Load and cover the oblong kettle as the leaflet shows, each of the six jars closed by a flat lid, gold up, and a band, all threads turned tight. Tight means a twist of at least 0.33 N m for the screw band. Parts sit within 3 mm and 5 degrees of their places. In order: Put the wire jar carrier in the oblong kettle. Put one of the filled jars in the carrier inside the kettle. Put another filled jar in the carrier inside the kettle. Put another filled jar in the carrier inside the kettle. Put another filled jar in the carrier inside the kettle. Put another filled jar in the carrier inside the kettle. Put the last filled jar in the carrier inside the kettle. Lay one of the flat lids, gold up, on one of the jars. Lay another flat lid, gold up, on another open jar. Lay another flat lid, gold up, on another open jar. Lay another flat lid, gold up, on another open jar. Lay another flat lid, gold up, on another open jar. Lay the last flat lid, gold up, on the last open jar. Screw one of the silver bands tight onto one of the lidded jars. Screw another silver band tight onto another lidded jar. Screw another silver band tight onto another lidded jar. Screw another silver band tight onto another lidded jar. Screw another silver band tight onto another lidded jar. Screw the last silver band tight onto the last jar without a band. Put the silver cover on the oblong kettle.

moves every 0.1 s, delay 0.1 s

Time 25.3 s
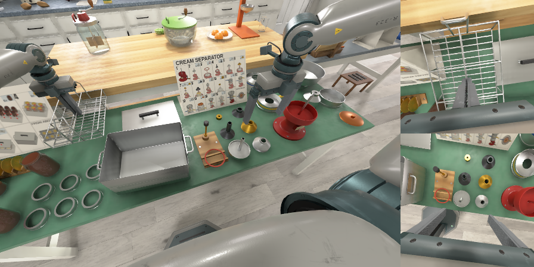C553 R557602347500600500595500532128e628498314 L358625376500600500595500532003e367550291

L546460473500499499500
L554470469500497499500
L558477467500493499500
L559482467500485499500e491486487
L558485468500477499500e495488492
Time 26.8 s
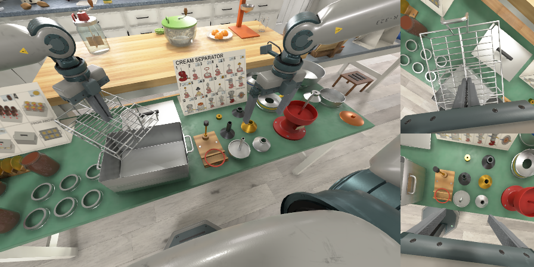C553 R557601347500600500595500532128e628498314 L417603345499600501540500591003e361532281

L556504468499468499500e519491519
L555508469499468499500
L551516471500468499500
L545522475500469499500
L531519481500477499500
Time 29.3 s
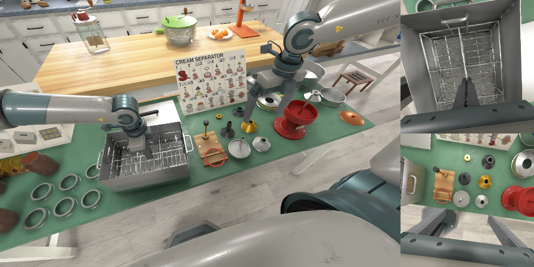C553 R557601347500600500595500532128e628498314 L447646329500600500477500597003e373550297

L499523498
L500514498
hold
hold
hold
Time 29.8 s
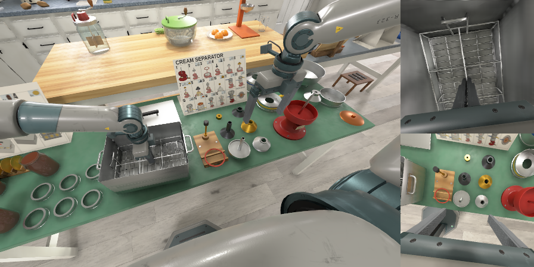C553 R557601347500600500595500532128e628498314 L447653329500600500477500597003e373557297

L500501499500500500527
hold
hold
hold
L499495499
L499475499
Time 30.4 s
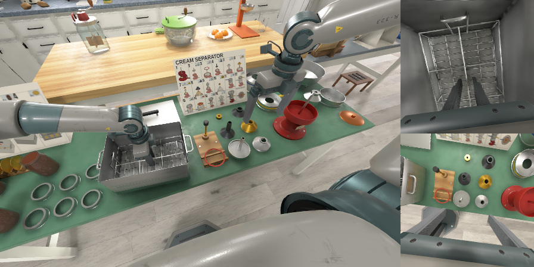C553 R557601347500600500595500532128e628498314 L447654329500600500477500597030e374557297

L499452499
L500432499e494456495
L498425498e494449493
L488427498
L475435497
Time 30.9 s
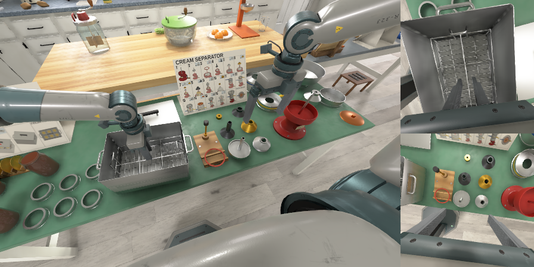C553 R557601347500600500595500532128e628498314 L447637330500600501477499597030e372546296

L454452496
L437468494
L424481493
L419487493500499500532e457497443
L417490494
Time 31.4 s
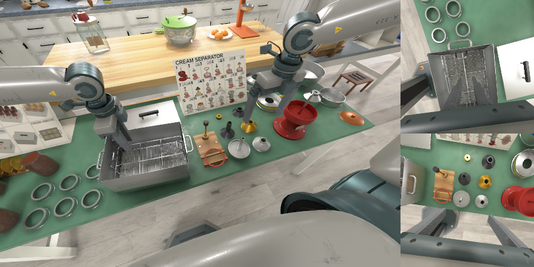C553 R557601347500600500595500532128e628498314 L430619328500600500477500597030e360536282

L417492493500499501540
L416494494500499501528
L416494494e474504449
L416495494e478504452
L416495493e482503456
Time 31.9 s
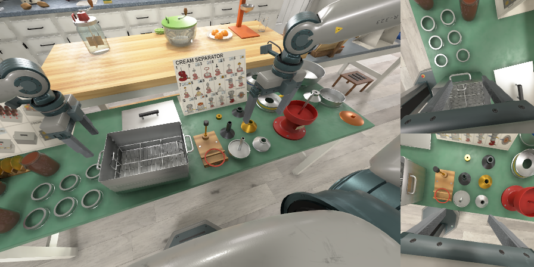C553 R557601347500600500595500532128e628498315 L399616327500600500476500597090e346537260

L417496493500499500500
L417497493
L417497494
L417498494500499501500
L417499494e495504482
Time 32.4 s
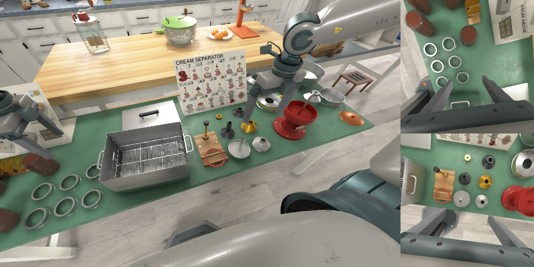C552 R557601347500600500595500532128e628498315 L367615324501600500476500597090e340539244

L418502493
L426509494
L437517494
L458526496
L477531498
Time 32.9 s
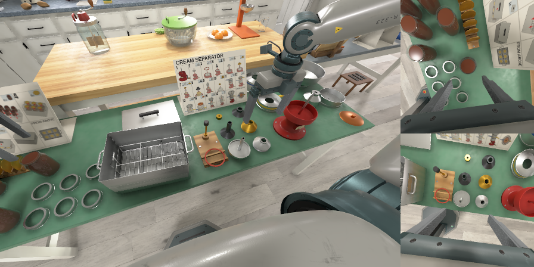C552 R557601347500600500595500532128e628498315 L337617322501600500475500597090e338541237

L491525500
hold
hold
hold
hold
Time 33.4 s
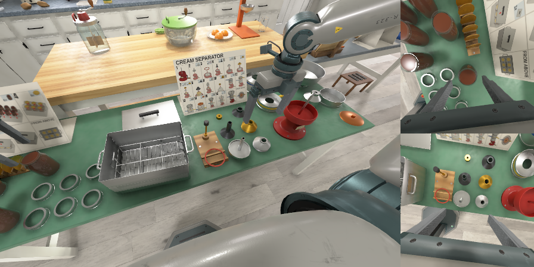C553 R557601347500600500595500532128e628498315 L331626322500600500475500597090e338545238

L501499499
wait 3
L501499500
hold
hold
L500511500
L499524500
L498532500
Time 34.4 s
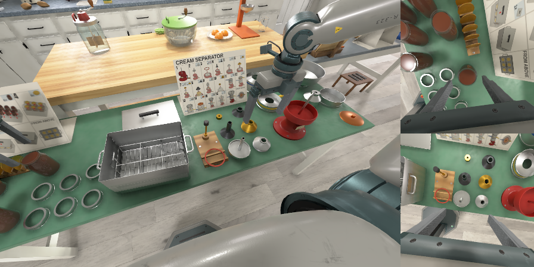C552 R557601347500600500595500532128e628498315 L331627322500600500475500597090e338545238

L499532500
L499522499
hold
hold
L501500499
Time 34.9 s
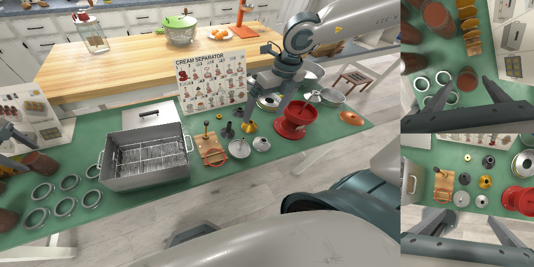C553 R557601347500600500595500532128e628498315 L331637322500600500475500597090e339549239

hold
L501499499500500500460
L501499499500500500460e501497504
L501499499500500500460
L501499499500499500490
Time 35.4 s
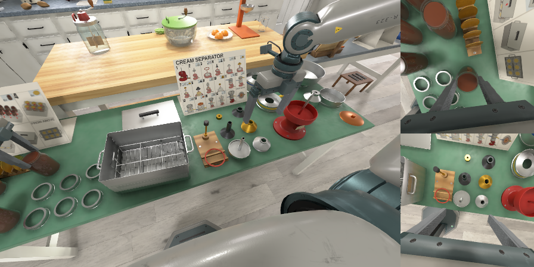C552 R557601347500600500595500532128e628498315 L331637322500600500475500597066e339549239

L501499500500500500490
L500499500500500500490
hold
hold
hold
hold
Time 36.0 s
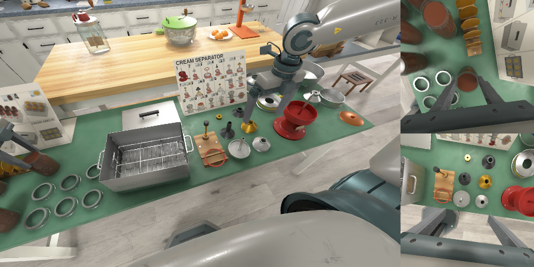C552 R557601347500600500595500532128e628498315 L331637322500600500475500597066e339549240

L501484499
L502467500
L508446501
L516432502
L530429503500501500500
L542433506e504473507
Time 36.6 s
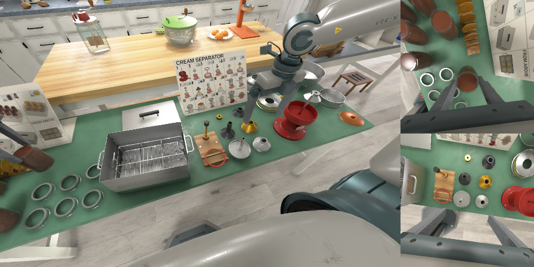C553 R557601347500600500595500532128e628498315 L333624322500600500475500597066e339545238

L554442509500502500500
L562451511
L567458511
L571464511500502500500
L573469511e511481527
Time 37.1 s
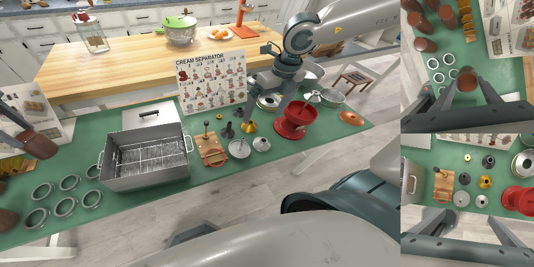C553 R557601347500600500595500532128e628498315 L353604326500600500476500597066e340536241

L574474511e513482531
L575477511500501500500e516480535
L576480512500502500500e518482538
L577482512e521482541
L577484512e523485543
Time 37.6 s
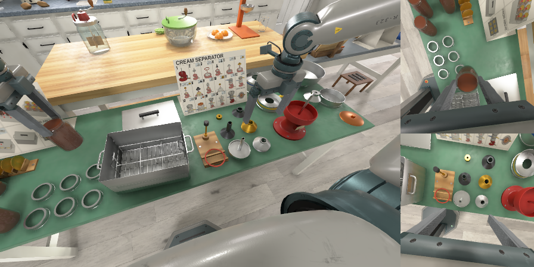C553 R557601347500600500595500532128e628498315 L381596331500600500478500598066e345529253

L577486512e527485546
L577488511500502499500e529486546
L577490512e533485547
L577491512e537485548
L577492511500502500500e540485548
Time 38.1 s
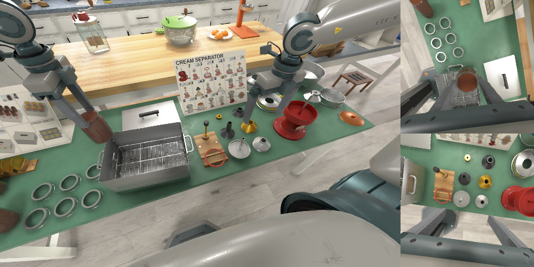C553 R557601347500600500595500532128e628498314 L410592337500600500480500598066e355523269

L577493512e544488549
L577495512e547491549
L577497511501501500500e550492547
L576498511e552493545
L576500511501502499500e555494543
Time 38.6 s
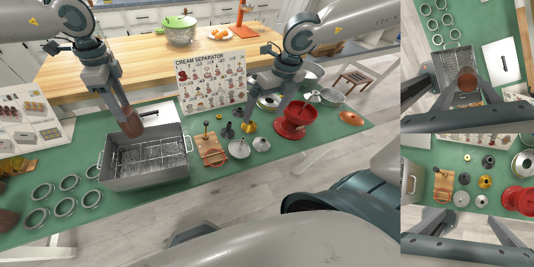C553 R557601347500600500595500532128e628498314 L440591342499600500482500598066e371518288

L575503511500502499500e557499542
L571507511e557501538
L552506507
hold
L511499500
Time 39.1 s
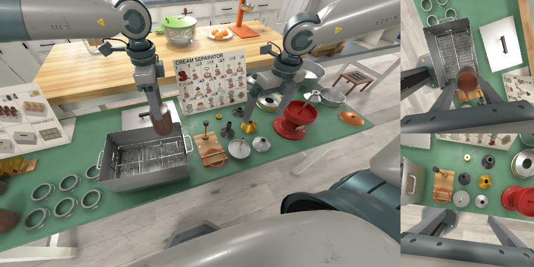C553 R557601347500600500595500532128e627498314 L466593346500600499484501599066e391517303

hold
hold
hold
hold
hold
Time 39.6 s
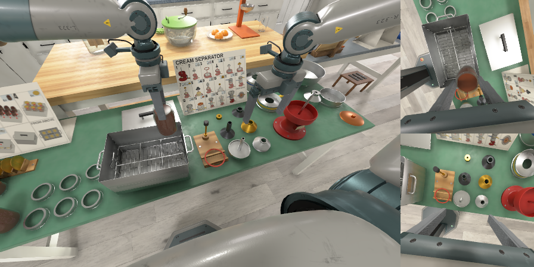C553 R557601347500600500595500532128e628498314 L467594347500600500484500599066e394517305

hold
L498496498
hold
hold
hold
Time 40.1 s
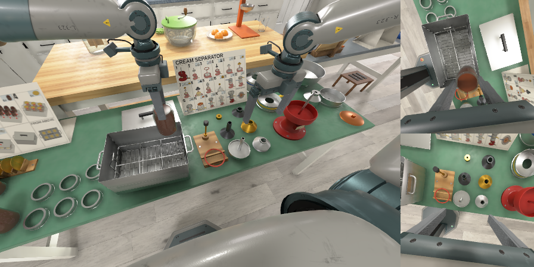C553 R557601347500600500595500532128e628498314 L467594347500600500484500599066e393517304

hold
L499508498
L499520498
L499534498
L499542498
L499547498
L499549498
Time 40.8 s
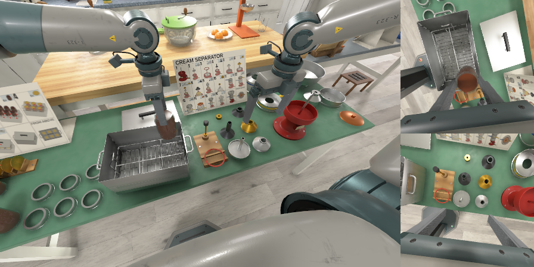C553 R557601347500600500595500532128e628498314 L467602347500600500484500599066e393522306

L499551498e503530509
L500551498
L500550498
L500546498
L499538498
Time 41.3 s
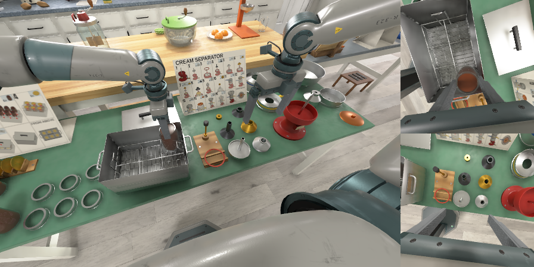C553 R557601347500600500595500532128e628498314 L467623347500600500484500599066e393534309

L499528498
L499516498
hold
hold
L500498498
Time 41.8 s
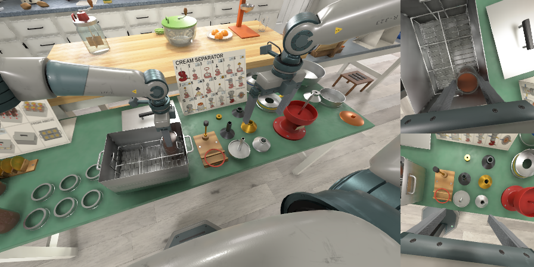C553 R557601347500600500595500532128e628498314 L467635346500600500484500599066e394542310

hold
hold
L500500498500500500510
L500500498500500500508
hold
